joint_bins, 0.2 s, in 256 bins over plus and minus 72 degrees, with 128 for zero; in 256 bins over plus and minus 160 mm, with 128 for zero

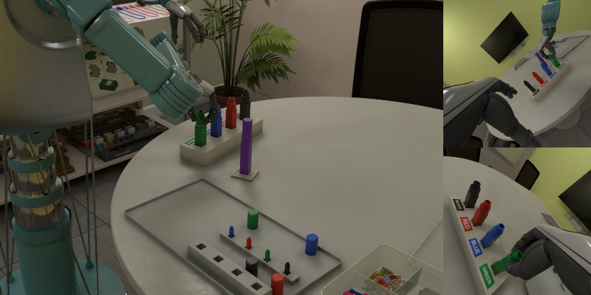R joints 38 41 -63 123 12 -113 108, 398 -238 126, 0 0 -100, 65 -76 0, 21, tips 16 29 124, 21 65 125, 4 64 125. L joints 68 24 -52 56 100 -69 -64, 592 103 234, 4 -26 -97, -17 95 -26, 96, tips 15 12 123, 21 -106 124, 4 -106 125. Torso joints 351. Base. Camera -444 -1375 747, 56 69 -45, 78 -62 2

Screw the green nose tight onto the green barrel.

128 129 128 129 128 130 126 52 126 118 130 129 134 130 128 133 129 128 128 128 128 128 128 128 255 128 128 128 128 128 128 128 128 128 128 128 128 128
